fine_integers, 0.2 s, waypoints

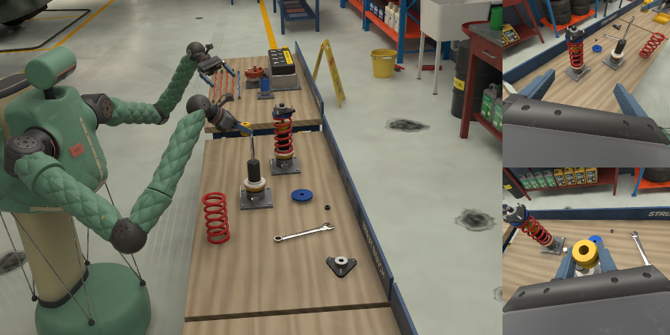R 839 54 1077, 67 47 -58, 58 -81 0, 38. L 587 526 1111, 74 -45 -50, -59 -79 -16, 110. Base. Camera 1389 -1640 1825, -27 85 -45, 96 27 -7
83896,5379,107678,-24425,-7850,-12677,3752,58688,52643,111065,24041,-9230,14705,11000,0,0,0

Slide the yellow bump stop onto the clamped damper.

83956,9957,107699,-24072,-8441,-12472,3181,58689,52653,111063,24040,-9242,14712,11000,4,3,4
